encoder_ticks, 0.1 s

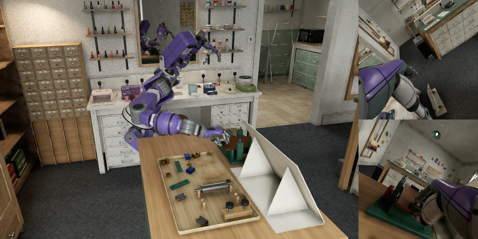R joints 150 111 -122 91 136 -37 -59, 452 -533 940, 47 19 -86, 85 18 50, 11, tips 14 34 124, 24 59 125, 5 60 126, -10 38 59. L joints 148 78 -64 112 85 -114 47, 402 380 1205, 0 0 -100, -94 -34 0, 96, tips 15 12 123, 21 -106 124, 4 -106 125, -13 -107 122. Torso joints 373. Base. Camera 374 -1795 1580, -11 92 -37, 99 11 -2
3753,3307,661,3083,3601,1630,1371,11,14,34,124,24,59,125,5,60,126,-10,38,59,3729,2931,1318,3322,3012,753,2585,96,15,12,123,21,-106,124,4,-106,125,-13,-107,122,373,0,0,2048

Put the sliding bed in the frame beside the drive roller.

3759,3309,656,3081,3608,1634,1368,0,18,63,111,21,42,118,5,44,118,-10,38,59,3729,2931,1318,3322,3012,753,2585,96,15,12,123,21,-106,124,4,-106,125,-13,-107,122,373,0,0,2048
